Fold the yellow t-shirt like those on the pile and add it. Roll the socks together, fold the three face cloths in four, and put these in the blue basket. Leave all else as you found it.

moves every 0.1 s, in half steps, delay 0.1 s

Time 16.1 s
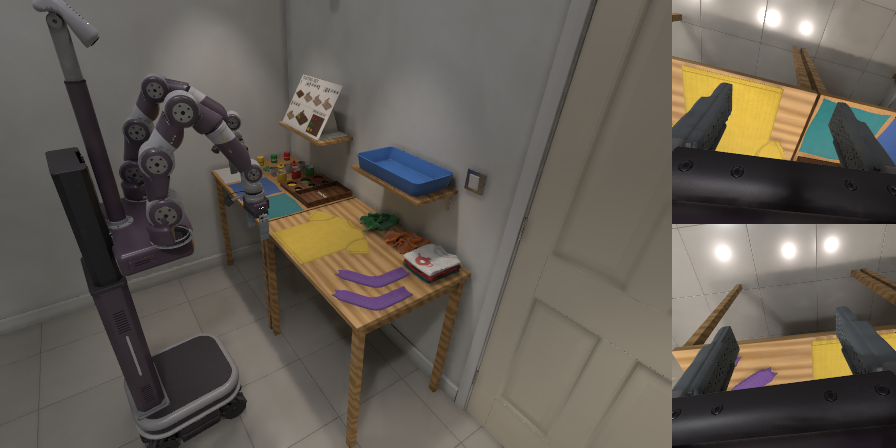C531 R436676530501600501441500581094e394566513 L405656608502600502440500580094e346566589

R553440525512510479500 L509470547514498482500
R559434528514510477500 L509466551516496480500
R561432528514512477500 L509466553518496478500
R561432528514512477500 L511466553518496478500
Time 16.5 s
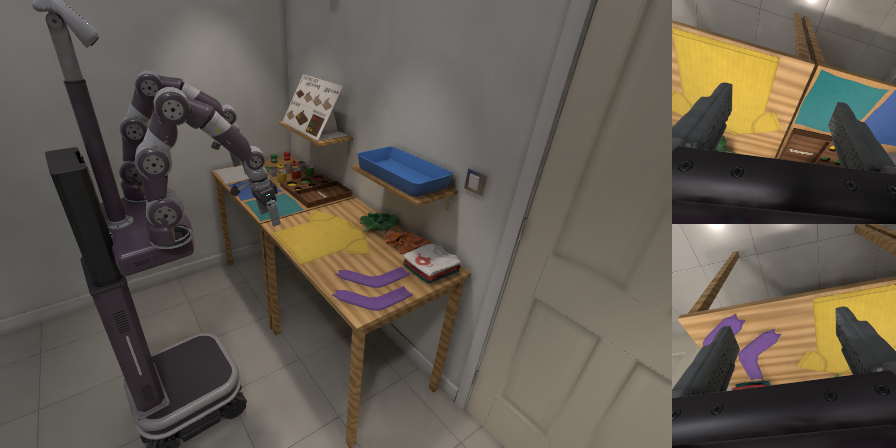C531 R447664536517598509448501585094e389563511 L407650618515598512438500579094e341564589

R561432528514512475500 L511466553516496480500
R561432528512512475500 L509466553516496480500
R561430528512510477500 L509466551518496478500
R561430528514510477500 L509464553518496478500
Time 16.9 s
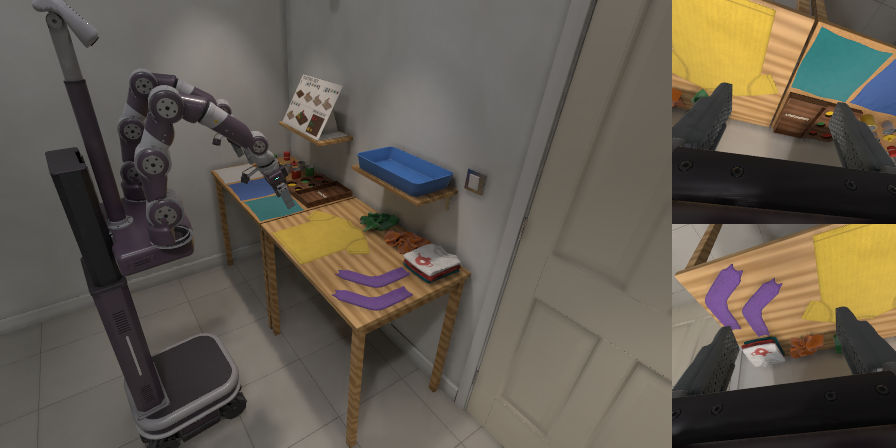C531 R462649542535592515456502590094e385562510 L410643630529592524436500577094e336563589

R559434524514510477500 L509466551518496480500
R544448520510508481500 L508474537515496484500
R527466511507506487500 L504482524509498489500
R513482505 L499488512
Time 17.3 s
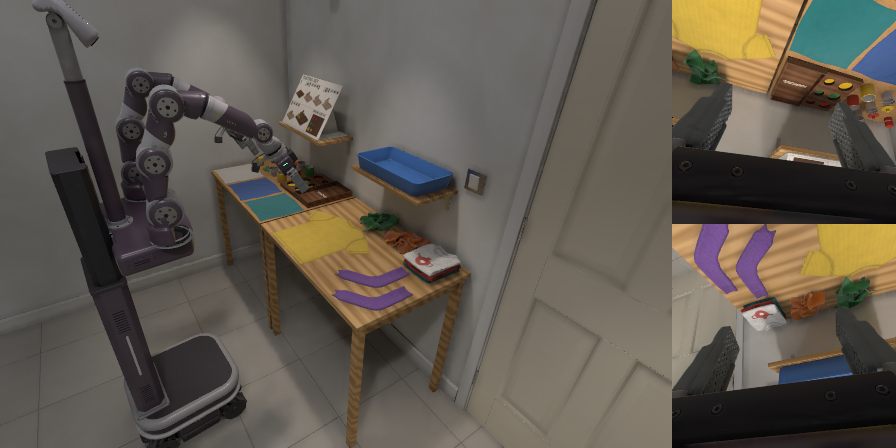C531 R473637547549585519463500593094e386562510 L412637639540585535434500575094e333562589

hold
hold
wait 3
R496496498
hold
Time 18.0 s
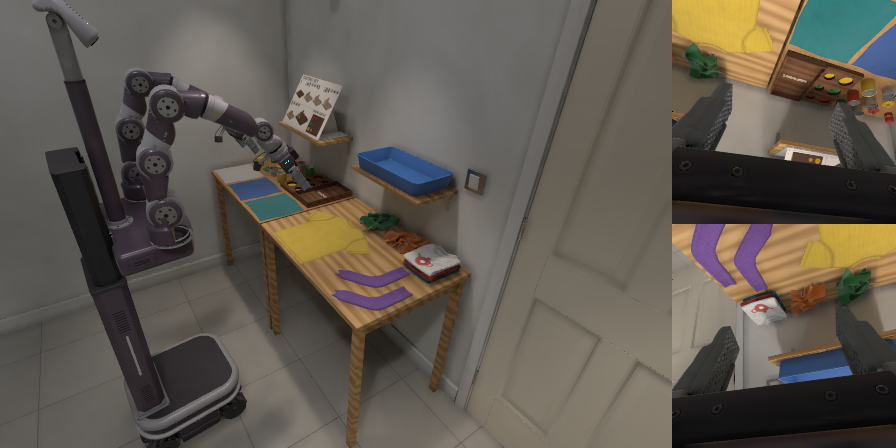C531 R474636547551584520463500593094e386562510 L412636640541584536434500575094e332562589

R496498498
hold
hold
hold
B506499499
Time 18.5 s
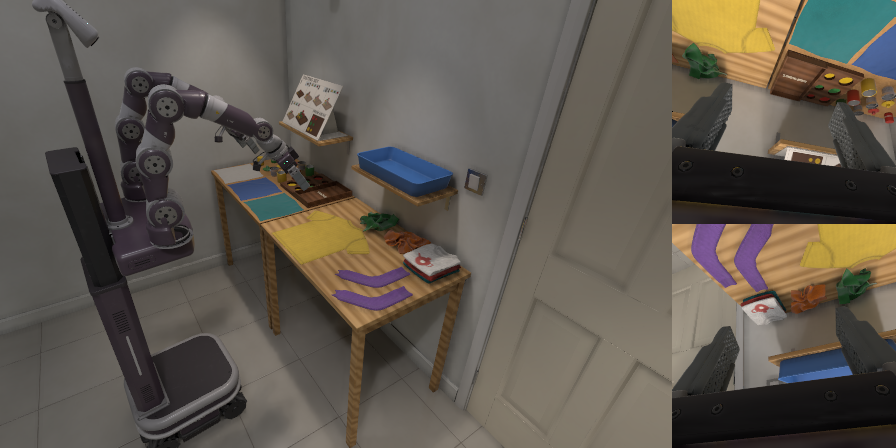C531 R474636547550584520463500593094e385562510 L412636640541584536434500575094e332562589

B517497497
L502500502 B530495495
B540494493
L511504505 B550493491
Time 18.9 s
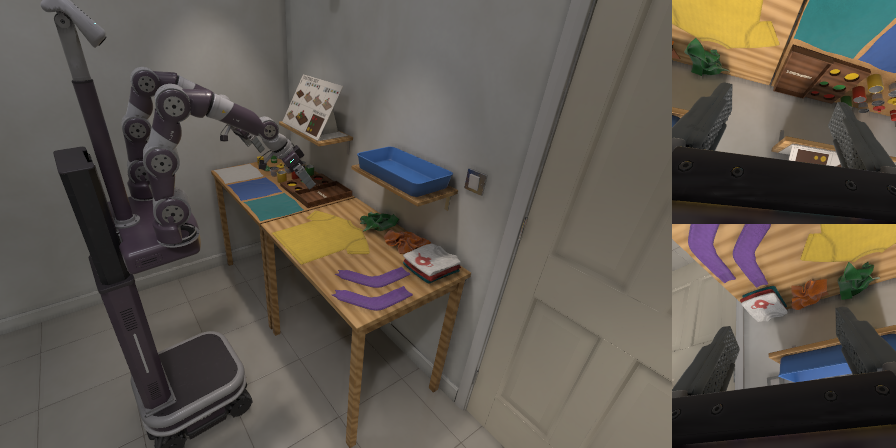C531 R481635549551584520464500593094e391562513 L420635643542584536435500576094e338562592

R504502504500500500500 B556491490
B560490489
B561490489
B560490489
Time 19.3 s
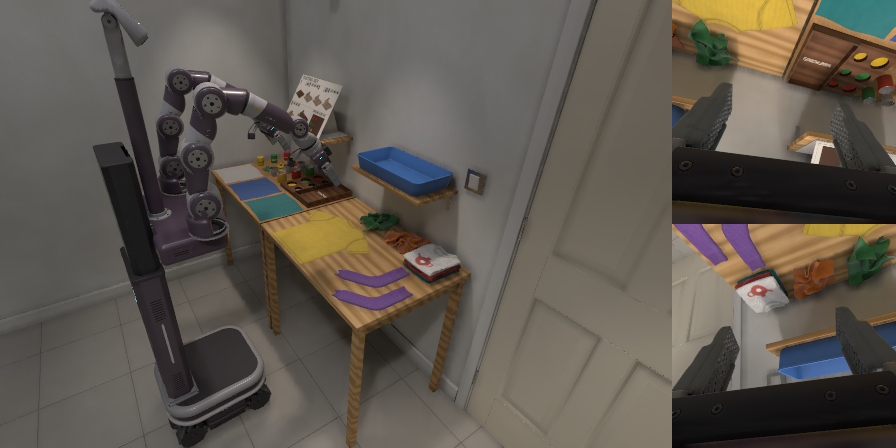C531 R505636557552584518467500594094e412562522 L447636652543584534437500578094e362562603

B556491490
B550492491
B541494492
B531496494
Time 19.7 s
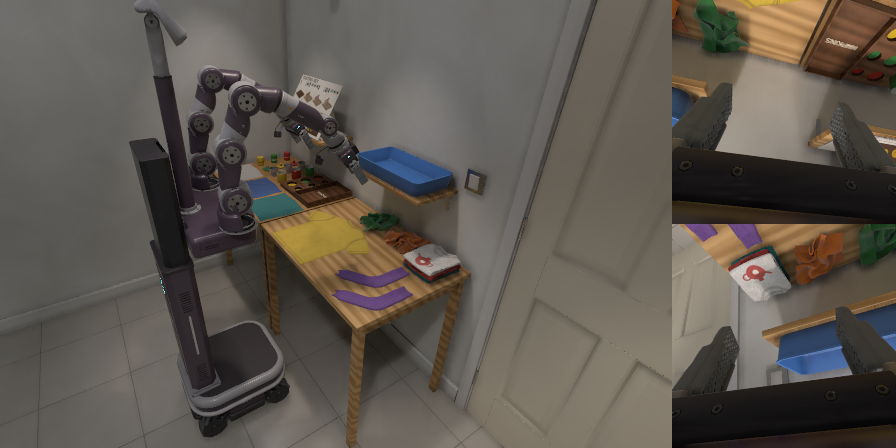C531 R527636563552584516470500595094e433562531 L472636659543584533439500580094e386562613

B519497497
hold
hold
hold
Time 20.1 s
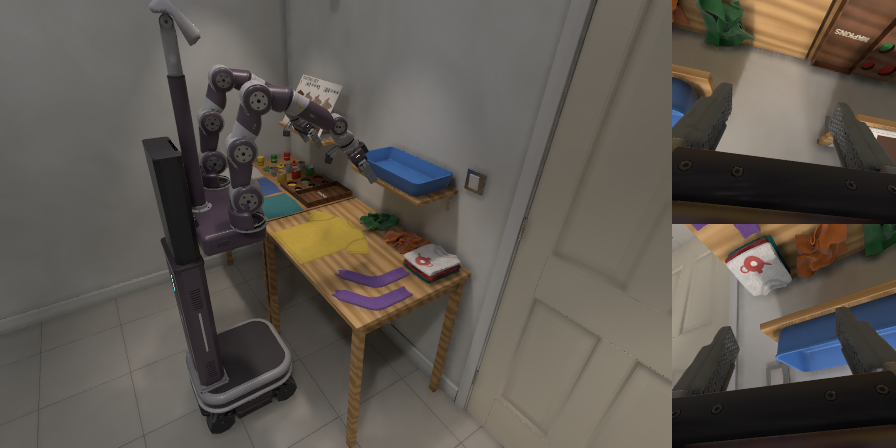C531 R533636564552584516471500596094e441562534 L479636661544584532440500580094e394562616

hold
hold
hold
hold
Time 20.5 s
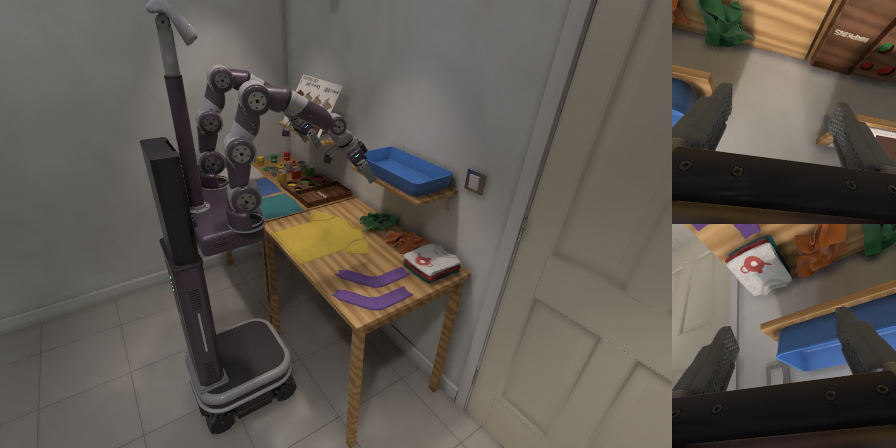C531 R533636564552584516471500596094e442562534 L479636661544584532440500580094e395562617

hold
hold
hold
R498512504498498502500 L497512488498500502500
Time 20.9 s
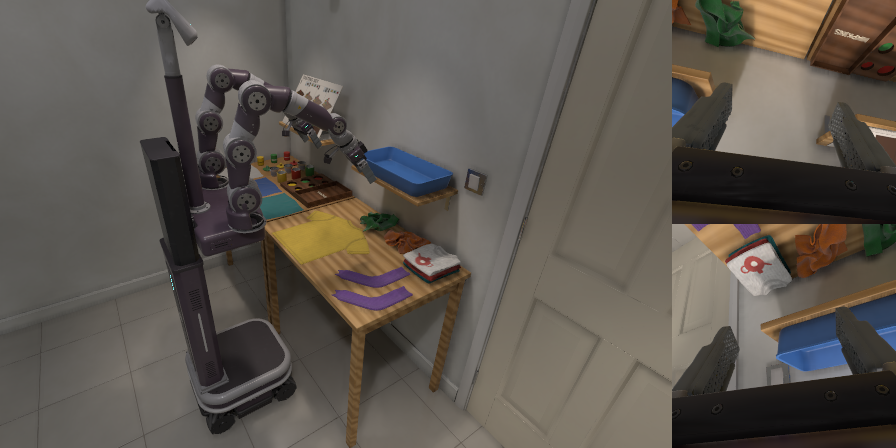C531 R533636564552584516471500596094e442562534 L478636661544584532440500580094e395562617

R499526510498498504492 L495526474496500504492
R500546518497496508500 L493546452495502507500
R498564522495494511495 L490564437493502511495
R498572524495494513500 L489572429493502513500
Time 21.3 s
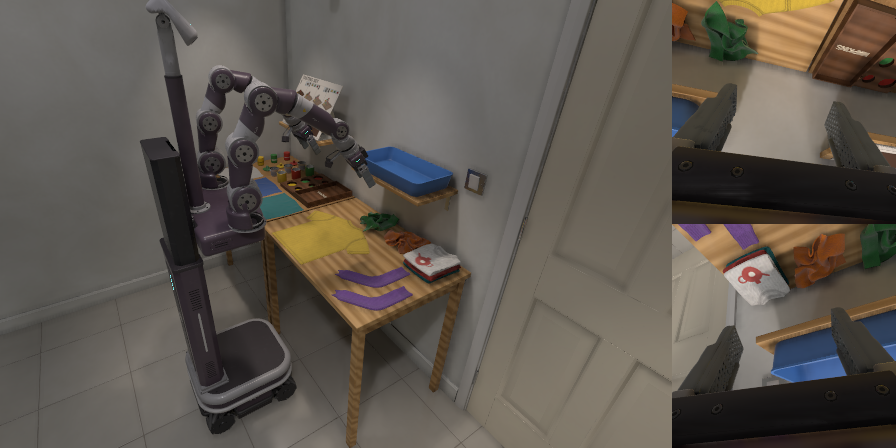C531 R533644567548587515468501595081e446563536 L478644654540587530441500580081e396562616

R499572526495494513494 L489572429491502511494
R499572526493494513500 L489572427491502511500
R497570528493494513495 L489572427491502511495
R497570526495494511500 L489572429491502511500
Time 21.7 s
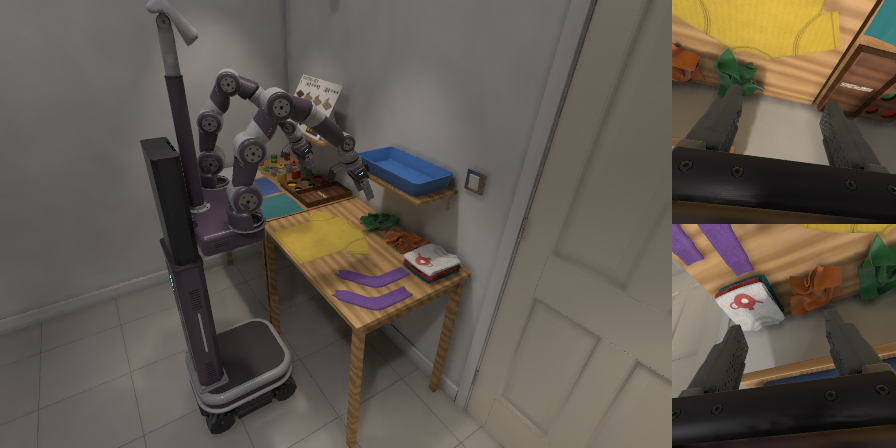C531 R533660573538592513464502593070e457568542 L476660638533591525441499581070e402565614

R497572526495492511495 L487572427491502513495
R497572526495492513500 L489572427491504513500
R499570526495494513494 L491572429489504511494
R499570526495494513500 L489572429489502511500
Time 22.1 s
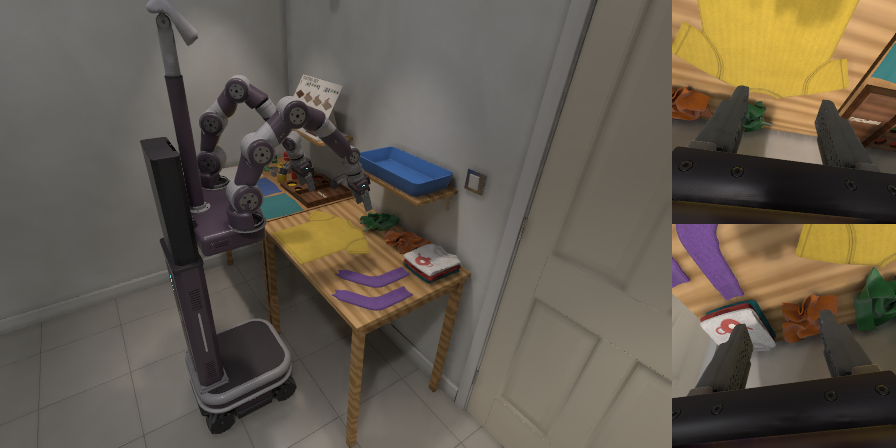C531 R533676579528595510459502591059e467575549 L475676623525595519443499582059e412570610

R497570526495494513495 L487572429491502511495
R497570526495494511500 L489572429491502511500
R497570526495494511494 L489572427491502511494
R497570526495492513500 L489572427489502511500
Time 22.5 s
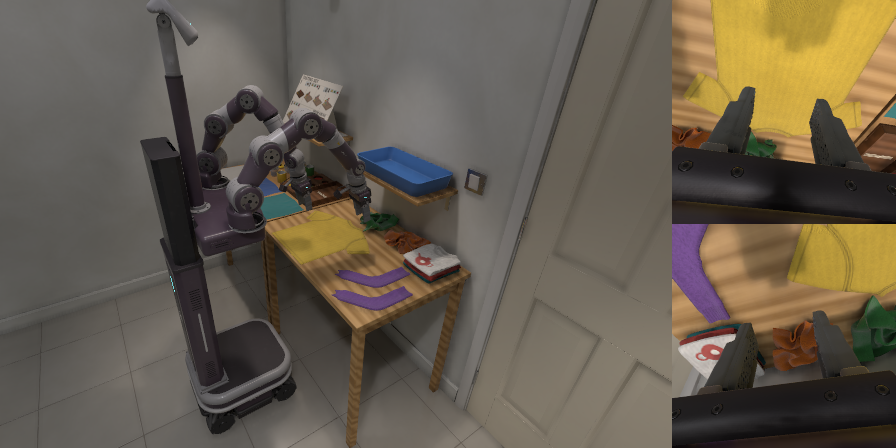C531 R533692584519598507455502589048e477586556 L473692607516598513444499583048e423578605

R499570526495492513495 L489572429489502511495
R499570526495494511500 L489572429491502511500
R499570526495494511495 L489570431491502511495
R497570526495494513500 L489570429489502509500
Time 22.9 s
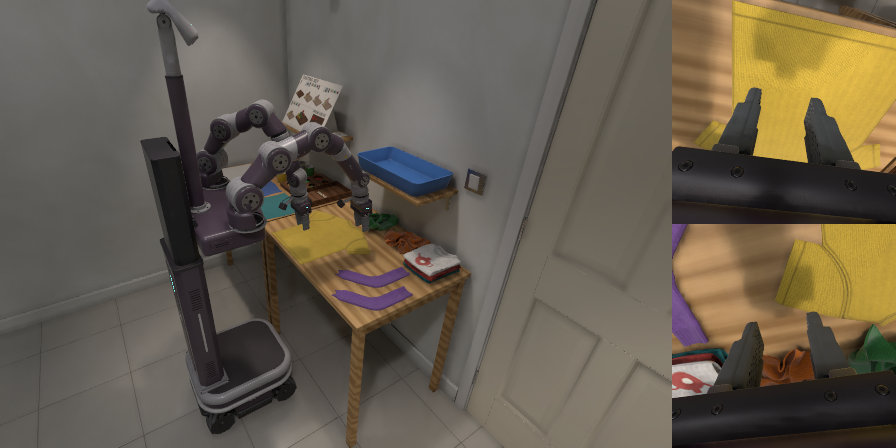C531 R533708590509600503450501587038e485599563 L471708591507600507445498584038e433589596

R496566524495494511500 L491568433489502509500
R498550520497496508500 L493552448493502507500
R497530514498496504500 L495534466494502505500
R497512506 L496514482
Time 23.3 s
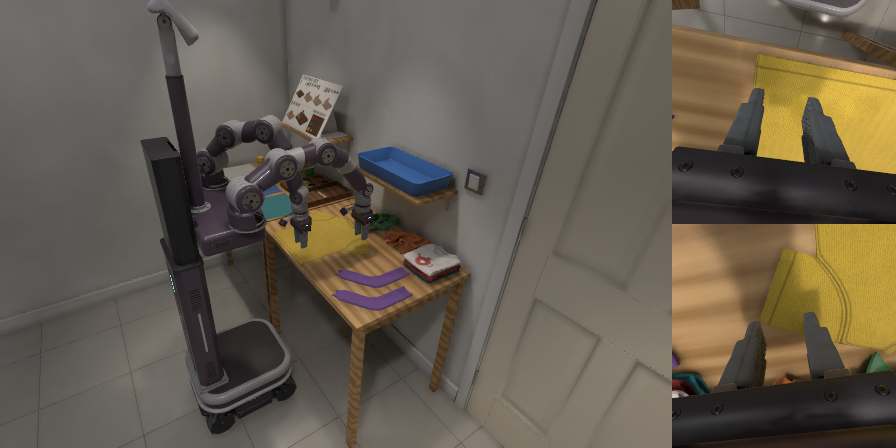C531 R533722595500600500447500585038e490614568 L470721579501600502446499584038e440601588

R498502502500500500497 L495502494498500500497
hold
hold
hold
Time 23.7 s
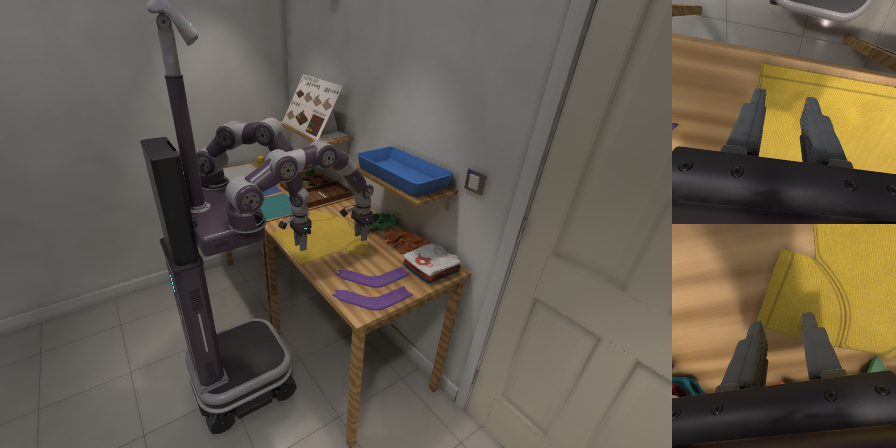C531 R533723595500600500447500585035e491617569 L469722577500600500446500584035e441603587

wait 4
R498496502 L498500502
hold
hold
hold
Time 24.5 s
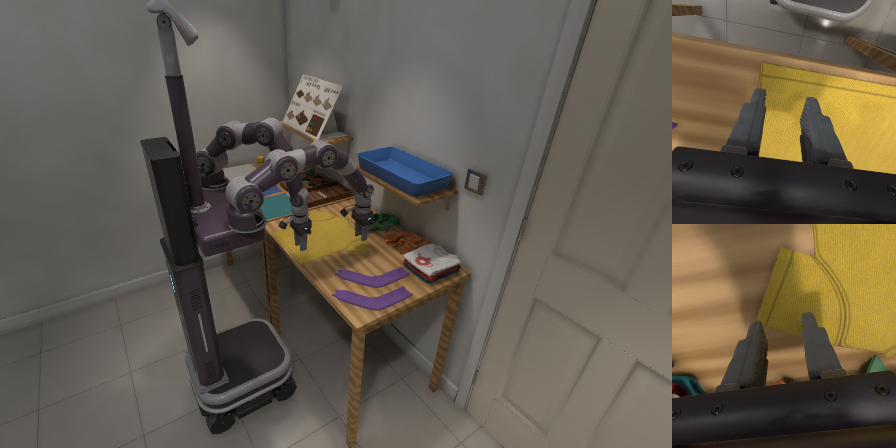C531 R533722595500600500447500585035e490617569 L469723577500600500446500584035e441603587

R498506500 L498506500
R498516500 L498516500
R498532502 L500532500
R500546502 L502544500
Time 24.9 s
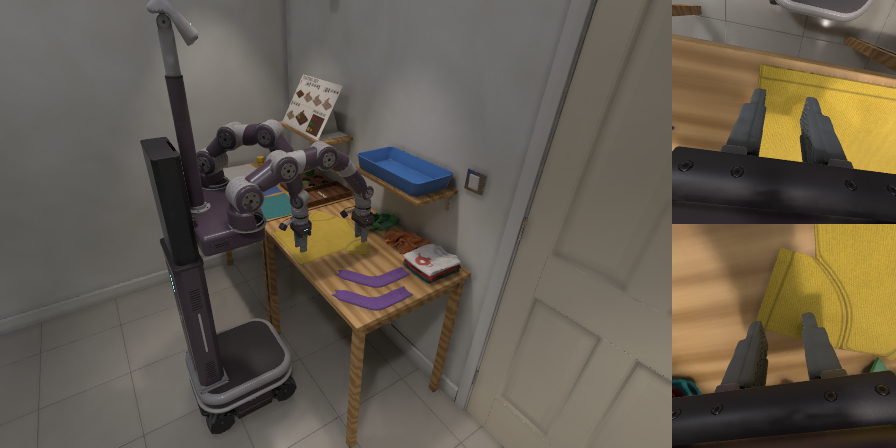C531 R533725596500600500447500585035e491618569 L469725577500600500446500584035e441604586

R500550502 L502550500
R500548500502498498500 L502548500
R500536500 L500536500
R498522500 L498522500
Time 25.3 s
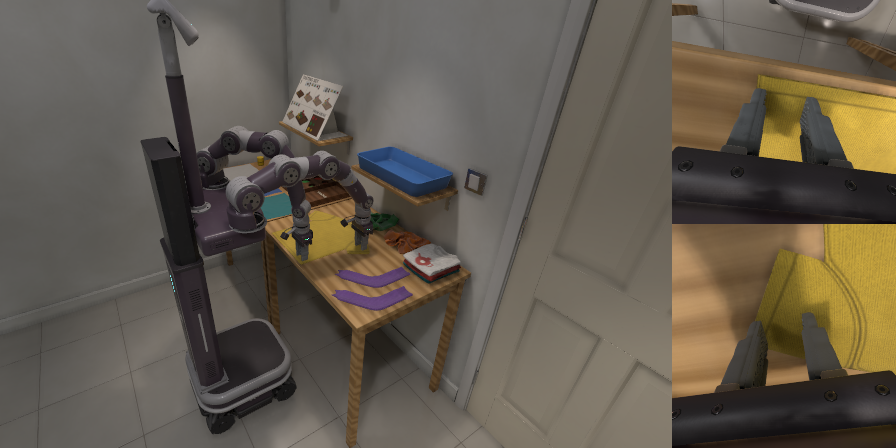C531 R534736596500600500446500584035e493627570 L470736577500600500446499584035e445614585

R498508502 L496510500
hold
L498498500
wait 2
R498500500 L498500500
R498502500 L498502500
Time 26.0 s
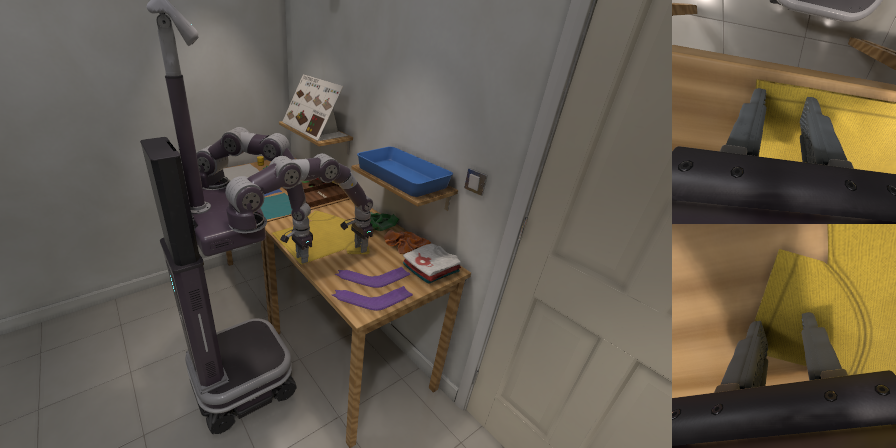C531 R534738596500600500446500584035e493630571 L470738577500600500446500584035e446616585

R498504500 L498504500
R498504500 L498504500
R498504500
R498504500
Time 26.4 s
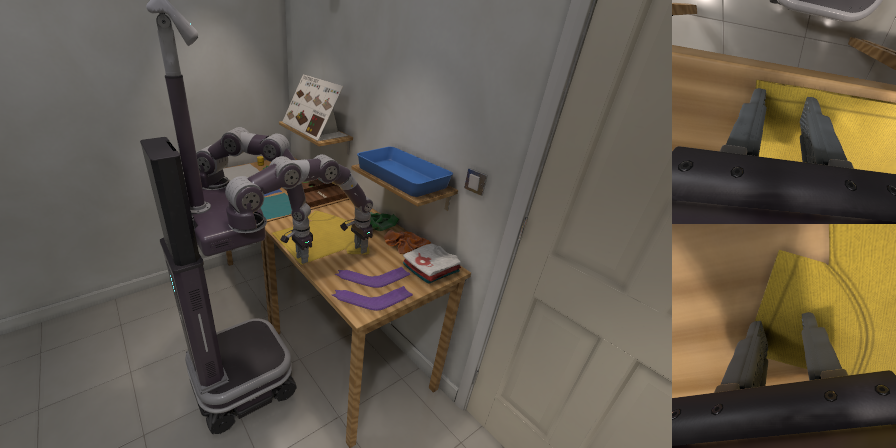C531 R534740596500600500446500584035e493631571 L470739577500600500446500584035e446617585

R498504500
hold
hold
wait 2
R496504500500500500495 L498504502498500500495
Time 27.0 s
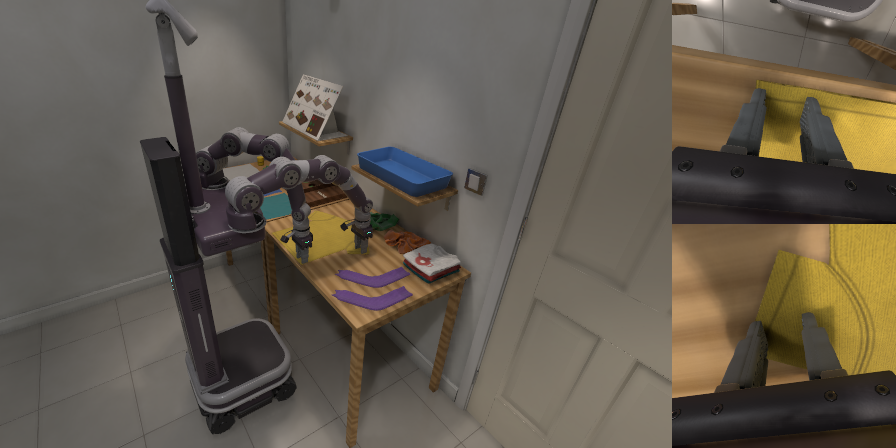C531 R534740596500600500446500584035e493632571 L470739577500600500446500584035e446617585

R496504502 L496504504
R494504505500500500496 L494504505500500500492
R492504505 L492504505
R492504505500500502495 L493504507500500500496
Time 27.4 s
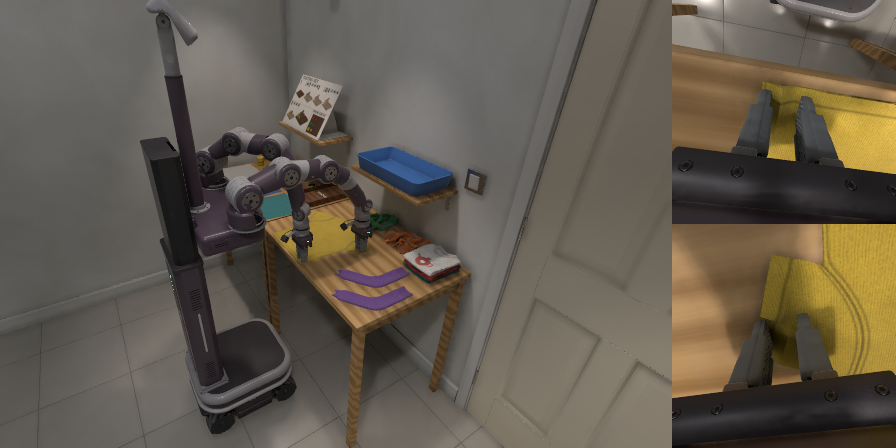C531 R534740596501600500446500584027e493632571 L470739577500600500446500584025e446617586

R492504505 L493504509
R493504507500500500495 L493504507500500500495
R493504507 L493504507
R492504505500500500495 L493504507500500500496
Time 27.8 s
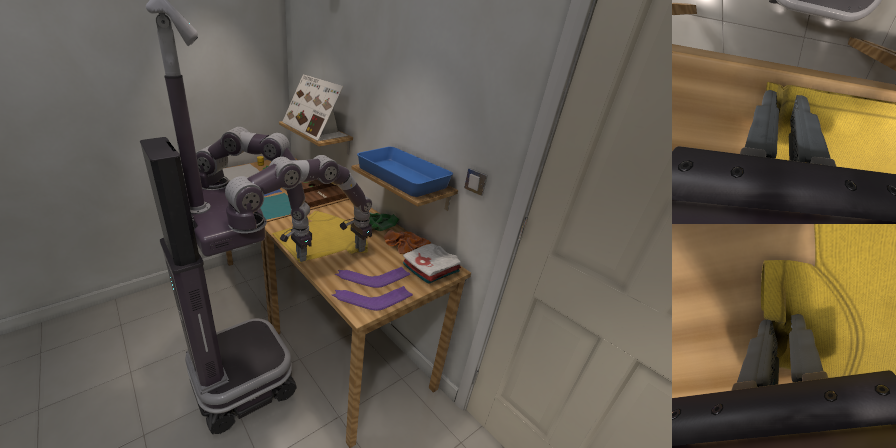C531 R533740597500600500446500584017e492632572 L470739578500600500446500584016e446616586

R492504505 L493502507
R490504505500500502494 L493504507500500500494
R491504507500500502494 L491504509500500500494
R491504507
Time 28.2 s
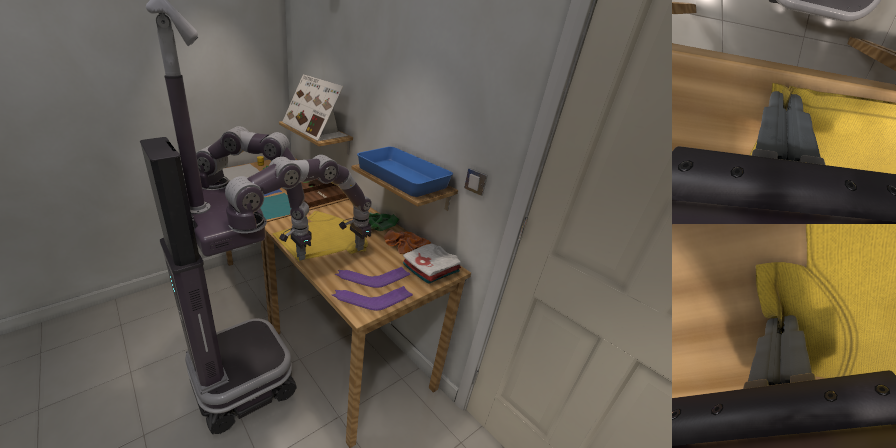C531 R532740598500600500446500584005e492632572 L469739580501600499446501584005e446616587

hold
R494506501
hold
hold
R496504500500500500500
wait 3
R494494501 L494500503
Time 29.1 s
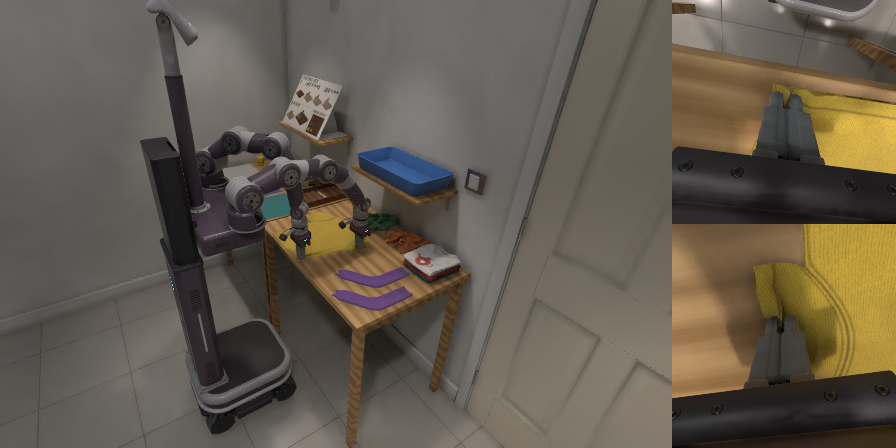C531 R532740599500600500446500584005e492632573 L469739580501600499446501584005e446616587

R492482503 L494496505498500500500
R489464511500500498500 L494490505496500496500
R488450517 L494482505493500495500
R482448524498500498500 L491480507489500493500
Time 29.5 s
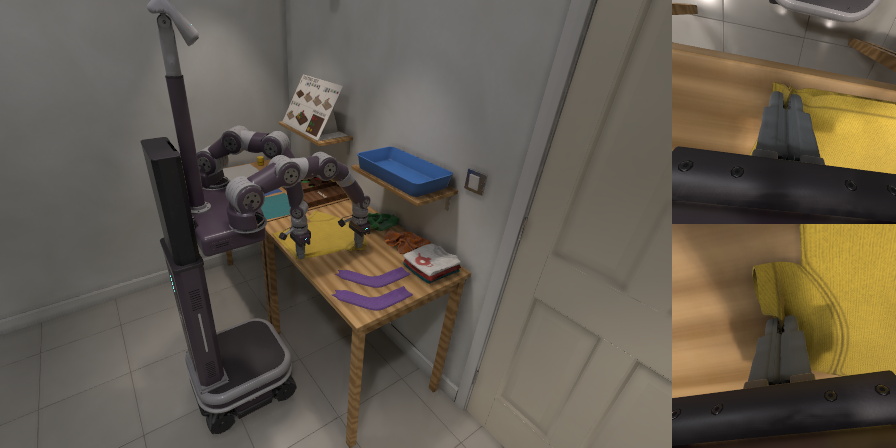C531 R531736600501600500446500584005e491628573 L468738581501600498446503584004e446615588

R477454528498500496500 L491482511485500491500
R473460535498500496500 L493484515485500489500
R472468541498500496500 L491486515483500490500
R472474541498500496500 L487488513483500490500
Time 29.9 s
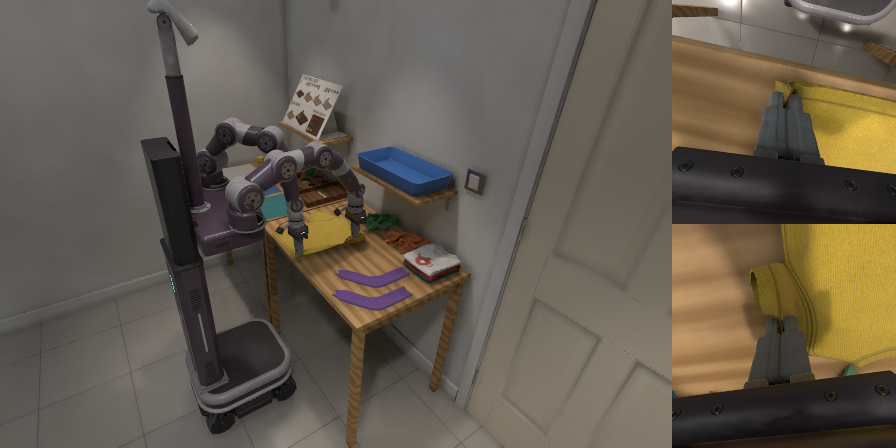C531 R527726606503600499446503584005e486620577 L467734583508599488447514583004e439612595

R472480537498500496500 L487492511483500490500
R474484537498500496500 L487494511483500490500
R476486537498500496500 L487494511483500490500e461512532
R474492537498500496500 L489496511483500490500
